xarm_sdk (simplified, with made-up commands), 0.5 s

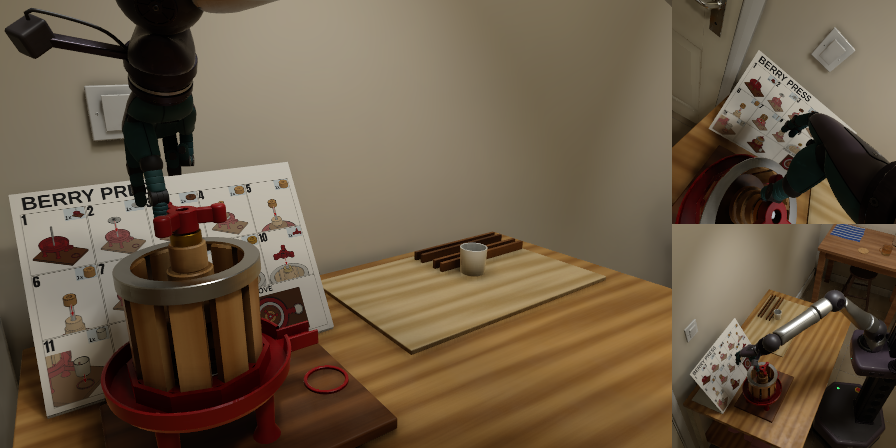R 692 272 275, -1 0 -100, 94 -33 -1, 89, tips 17 -7 124, 24 97 125, 6 96 125, -10 40 66, -22 39 60. Base. Camera 187 526 402, 64 -71 -29, -75 -66 -3
arm.set_servo_cartesian([692.4, 271.5, 274.8, -179.5, 0.1, 70.5])
arm.set_gripper_position(786)
arm.move_thumb(16.9, -7.2, 123.5)
arm.move_index(24.3, 96.5, 125.4)
arm.move_middle(6.1, 96.5, 125.0)
arm.move_ring(-9.8, 40.2, 66.2)
arm.move_little(-21.6, 38.7, 59.6)
base.move(0.0, 0.0, 0.0)

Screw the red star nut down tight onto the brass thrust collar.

arm.set_servo_cartesian([643.5, 243.3, 275.1, -179.7, -0.1, 70.5])
arm.set_gripper_position(739)
arm.move_thumb(14.5, -2.2, 124.7)
arm.move_index(24.3, 96.7, 125.3)
arm.move_middle(6.1, 97.0, 125.0)
arm.move_ring(-9.9, 40.6, 66.0)
arm.move_little(-21.4, 38.7, 59.6)
base.move(-0.1, -0.2, 0.0)
